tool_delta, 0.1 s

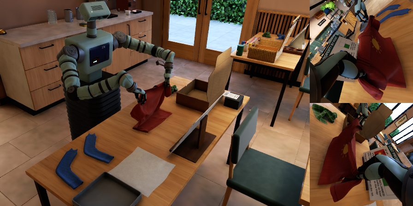R -70 746 1287, 0 100 0, 94 0 35, 0, tips 11 37 105, 18 43 106, 2 44 105. L 97 747 1535, 0 100 0, -2 0 100, 0, tips 9 -37 104, 18 -39 104, 2 -43 108. Base. Camera 968, 1 50 87, 100 -2 0

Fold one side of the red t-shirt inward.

R500500500500500500501t507536478i497476486m502488493 L500500500500500500500t509467479i496523486m503517489 B500500500
